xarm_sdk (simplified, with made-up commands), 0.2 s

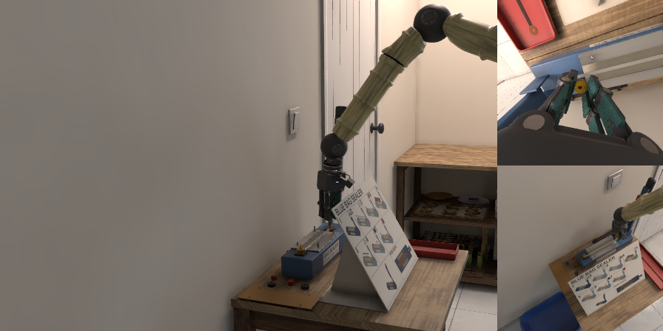R 639 -758 133, 3 -13 -99, 97 24 0, 20. Base. Camera 1433 1053 691, -27 -94 -19, -96 28 -3
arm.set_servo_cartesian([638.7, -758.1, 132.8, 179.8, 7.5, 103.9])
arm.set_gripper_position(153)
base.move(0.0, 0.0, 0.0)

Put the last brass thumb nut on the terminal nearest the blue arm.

arm.set_servo_cartesian([627.7, -774.0, 131.2, 180.3, 7.4, 106.4])
arm.set_gripper_position(125)
base.move(-0.1, 0.0, 0.0)
